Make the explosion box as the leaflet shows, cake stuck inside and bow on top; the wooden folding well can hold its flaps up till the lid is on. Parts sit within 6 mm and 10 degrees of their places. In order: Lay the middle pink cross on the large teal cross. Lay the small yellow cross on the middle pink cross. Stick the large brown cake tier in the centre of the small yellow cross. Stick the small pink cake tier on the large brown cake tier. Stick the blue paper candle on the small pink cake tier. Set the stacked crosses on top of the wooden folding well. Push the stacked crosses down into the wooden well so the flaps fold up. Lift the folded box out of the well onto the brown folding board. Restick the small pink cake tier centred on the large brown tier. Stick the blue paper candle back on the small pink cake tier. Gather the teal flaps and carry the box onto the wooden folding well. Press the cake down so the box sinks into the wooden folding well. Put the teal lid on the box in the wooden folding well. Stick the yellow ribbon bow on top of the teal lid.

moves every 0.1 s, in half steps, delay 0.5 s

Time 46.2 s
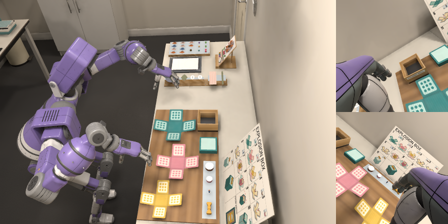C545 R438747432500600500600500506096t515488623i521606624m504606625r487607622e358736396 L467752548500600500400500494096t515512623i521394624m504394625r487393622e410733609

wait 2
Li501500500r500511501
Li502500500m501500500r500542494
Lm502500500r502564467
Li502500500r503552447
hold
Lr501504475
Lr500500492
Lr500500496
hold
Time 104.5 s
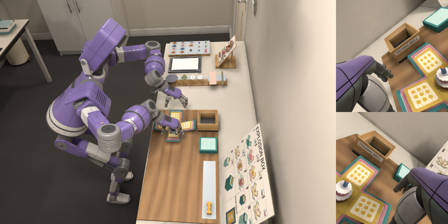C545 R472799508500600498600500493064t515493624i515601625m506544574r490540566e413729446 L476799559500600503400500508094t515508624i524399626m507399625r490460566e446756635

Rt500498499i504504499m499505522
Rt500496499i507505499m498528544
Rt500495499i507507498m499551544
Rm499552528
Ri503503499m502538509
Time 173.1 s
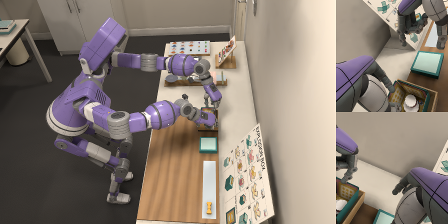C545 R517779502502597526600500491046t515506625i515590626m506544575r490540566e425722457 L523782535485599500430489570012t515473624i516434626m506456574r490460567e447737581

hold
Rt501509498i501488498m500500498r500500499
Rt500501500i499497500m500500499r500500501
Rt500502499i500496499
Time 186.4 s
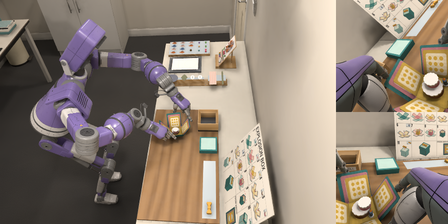C545 R464800509526589537581500442063t515493625i515599626m506544574r490540566e391731447 L486799538502600497419503558065t515508624i515398625m507457574r490460566e425760617

Rm500500497 L500500500m500500497r500499498
Rt500501500i500500499m500500497r500500497
Rt500496499i500504499m500500497
Rt500494499i500507499m500500497r500501498 Lr500500499
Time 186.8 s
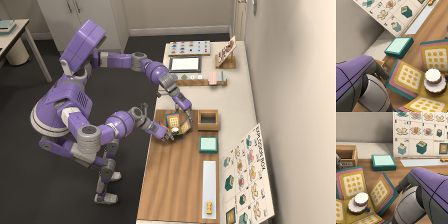C545 R463801508524592532580500440047t515504627i515589628m506544571r490540563e393731448 L487800539501600497420502560055t515501626i515405627m507457572r490460564e425760617

Rt500493499i500507500 Lm500500499
Rm500500501r500501500 Lt500499500i500501500
Rt500496499i500503499m500500502r500500502 Lt500498500i500503500m500499499r500500499
R500500500498500501500t500497499i500502499m500500503r500500503 L500502500t500497500i500504500m500499498r500499498
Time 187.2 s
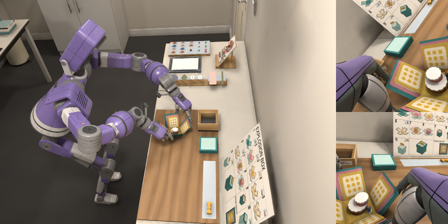C545 R463801508524592532580500440044t515506627i515587627m506544567r490540560e393731448 L487801539501600498420502560054t515500626i515406627m507457569r490459561e425760617

R499500498495502503500t500499500i500501500m500500503 L501506502t500495500i500505501m500500497
R497502499490502506500t500499500i500501500 L504508502501502502500t500498500i500501501m500500497r500499498
R496504498484502512500t501499500i500501500m500500502r500500501 L505508504t500502499i500498500
R496506498482502516500t501500500i500499500 L504508502501502502500t500505499i500496499m500499500
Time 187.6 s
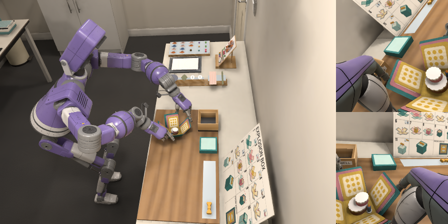C545 R463801508524592532580500440056t515499626i515595627m506544566r490541558e393731448 L487801539501600498420502560052t515499626i515407627m507457568r490459561e425760617

R496506498482502516500t500505501i500497501e527490526 L504510502501502502500t500511498i500489497m500500506r500501506
R496506498484502512500t500510501i500493501m500500498r500500498 L503506501501502502500i500489497m500500507
R496504498486502508500t500510501i500493501m500500497 Li500494499
R499502498491500505500r500500497 Lm500500505r500501504
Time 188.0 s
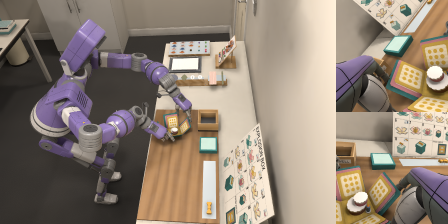C545 R462802507521594527580500440058t514497625i515596626m506544569r490541561e396729451 L488802540500600498421501561047t515495626i515410628m507456565r490458558e425761616

Rt500499500i500501500m500500497r500501497
R500500500t500496500i500505499m500500497
Rt500494500i500507499m500501498
Rt500493499i500507499m500500501r500500501
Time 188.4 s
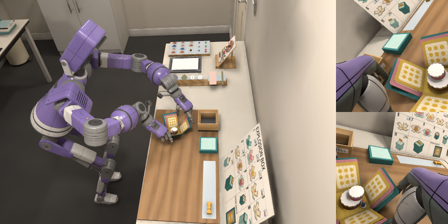C545 R461803506511598515579500438049t515503626i515590628m506544569r490541561e401727455 L489803540499600499421500562063t515505625i515399625m507456570r490459563e425761616

Ri500505499m500500503r500499503 Lt500502500i502499500
Rt500499500i500501500m500499504 Lt498512496i507490497
Rt500506501i500494501m500500502 Lt498512496
Rt500497500i500505499m500500507r500499506 Li505491497
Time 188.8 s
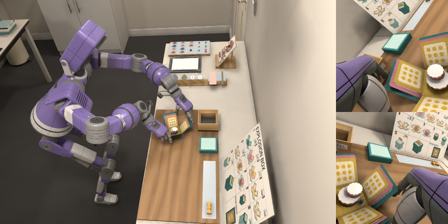C545 R461803506510599512579500438049t515503626i515590628m506544565r490542557e401726456 L488803540499600499421500562064t515506624i515399625m507456574r490460566e425761616

Rt500502500i500501500m500500504r500499505 Li502491496
Rt500507501i500495501m500500501r500500501 Li501491496
Rt500512501i500488502m500500497r500500497
Ri500491501m500500497
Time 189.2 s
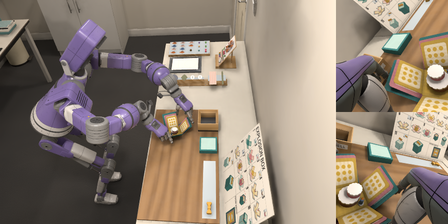C545 R461803506510599512579500439056t515498626i515595627m506544568r490541560e401726456 L488803540499600499421500562072t514512623i519394624m507456574r490460566e425761616

Rt500504500m500500497r500500497
Rt500484497i500515497m500500504r500500504
Rr500500505
Rt500486498
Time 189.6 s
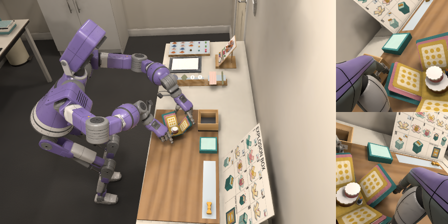C545 R461803506510599512579500439049t515503627i515592627m506544572r490541564e401726456 L488803540499600499421500562084t513519620i522384620m507456574r490460566e425761616

hold
Rt500497500i502502500
Rt499488496i507511497
hold
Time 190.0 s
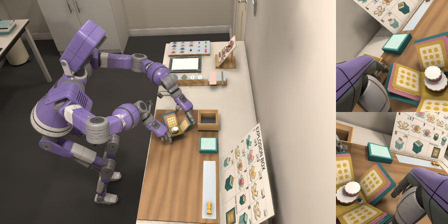C545 R461803506510599512579500439050t515503626i515593627m507543571r490540563e401726456 L488803540499600499421500562084t513519620i522383619m507456574r490460566e425761616

hold
Ri502508497
Ri501508496
Ri501509496
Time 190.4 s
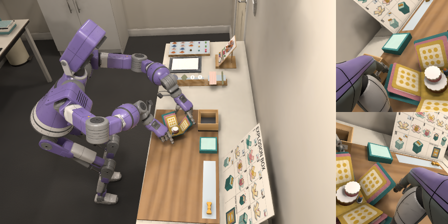C545 R461803506510599512579500439065t515492624i516601625m506544574r490540566e401726456 L488803540499600499421500562084t513519620i522383619m507456574r490460566e425761616

hold
hold
hold
R500498500
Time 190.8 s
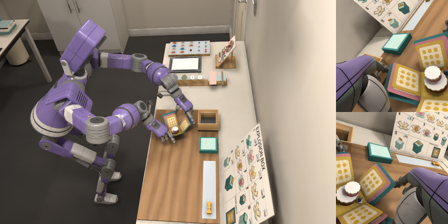C545 R461803506510599512579500439081t514481620i522612622m506544574r490540566e401726456 L488803540499600499421500562084t513519620i522383619m507456574r490460566e425761616

R500488500
R500474500
R500456500
R500446500500498500500 L500498500
R502456496503490501500 L501488502
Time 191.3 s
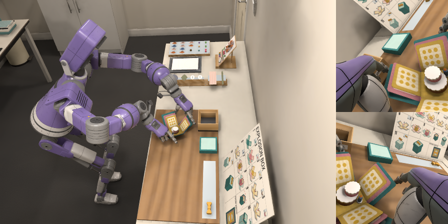C545 R461803506510599512579500439085t514481620i523619618m506544574r490540566e401726456 L488803540499600499421500562084t513519620i522383619m507456574r490460566e425761616

R502474492504482500500 L501474502
R504488488507474500500 L502456503e505472504
R504496488509468499500 L501444502e505466504
R506500487509464499500 L495448491500496500500e505470497
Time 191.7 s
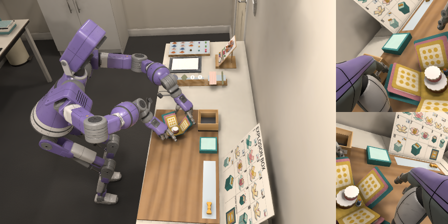C545 R461796506510599512579500439085t514481620i523619618m506544574r490540566e399722455 L488803540499600499421500562084t513519620i522383619m507456574r490460566e425761616

R505502485509464499500 L484462477500492500500
R507500484509464499500 L469478456502486499500
R508500486511464498500 L458492439502480499500
R508500486512464500500 L456500435502478499500
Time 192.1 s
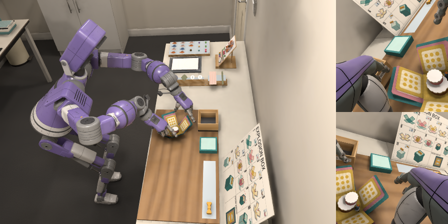C545 R462791505507598517587502451085t514481620i523619618m506544574r490540566e391723449 L489796541499600499421500562084t513519620i522383619m507456574r490460566e426756616

R505502485510464501500 L458502441502480499500
R506502487509464499500 L470500458502486499500
R506500487508464498500 L482500474500492500500
R508500486509464499500 L493502488
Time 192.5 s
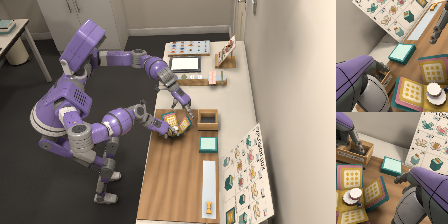C545 R463791502502597525597504476085t514481620i523619618m506544574r490540566e384727444 L484789534499600499417500555085t513519620i522383619m507456574r490460566e427753611

R509500488509464499500
R507502489509464499500 L500500500
R504502488509464499500
R505500490509466499500
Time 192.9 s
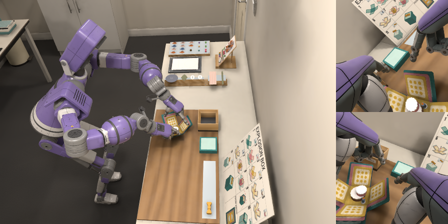C545 R464791499495595532600505503085t514481620i523619618m506544574r490540566e381729442 L476789523500600500410500544085t513519620i522383619m507456574r490460566e427753603

R507500491508468498500
R506500494506476499500
R502500496504486500500
hold
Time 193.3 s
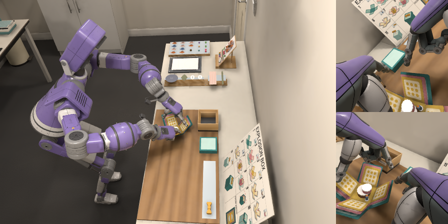C545 R465791497486592536596503529085t514481620i523619618m506544574r490540566e383732442 L476790522500600500410500544085t513519620i522383619m507456574r490460566e427753603

hold
hold
Li500499500m500500501
Lt501498500i500502501m499500511
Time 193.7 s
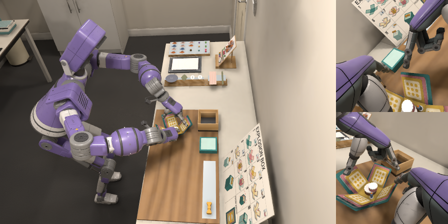C545 R466791495480591537588500548085t514481620i523619618m506544574r490540566e386735444 L476789522500600500410500544085t513519620i522383619m507456574r490460566e427753603

Lt501496502i501507504m498486535
Lt502494503i501510505m499463547
Li501509504m501442538
Lm501455517
Li500502501m501473502
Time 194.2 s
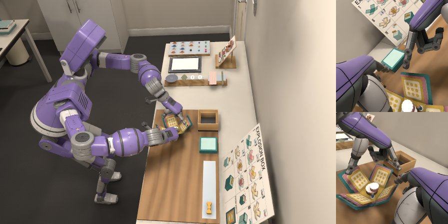C545 R466791495479590537587500549085t514481620i523619618m506544574r490540566e386735444 L476789522500600500410500544084t513519620i522383619m506456577r490460566e427753603

Lm500488499
hold
Rt501508503i496494503 Lt500495501i500501500m500502500
Rt501513504i492481507 L500504500t500488501i500507501m500510500
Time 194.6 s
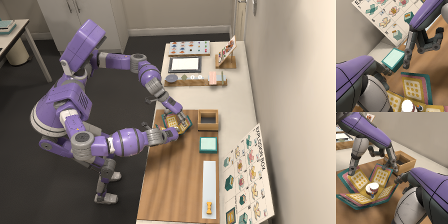C545 R466791495479590537587500549085t514481620i523619618m506544574r490540566e386735444 L476789522500600500410500544096t515512623i524393624m506406626r490460566e427753603

Rt501517504i493476507 L500510500t500483501i500511501m500512500
Rt501514502i496482504 L500516500t500486501i500509500m500512500
Rt501511501i499488501 L500516500t500487500m500512500
Ri500488500 L500514500t500487500i501507499m500512500
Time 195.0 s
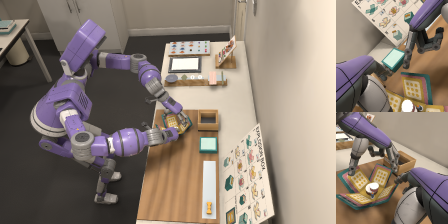C545 R466791495479590537587500549083t514482621i522618619m506544574r490540566e386735444 L476789522500600500410500544096t515512623i523395624m506395625r490460566e427753603

Rt500503499i500488500 L500514500t500489500i501510500m500512500
Rt500502498i500489500 L500510500t500496500i500511500m500505500
Rt500507499i500488500 Lt500498500i500511500m500505500
Rt500509500i500488500 Lt500501500i500499500m500501500
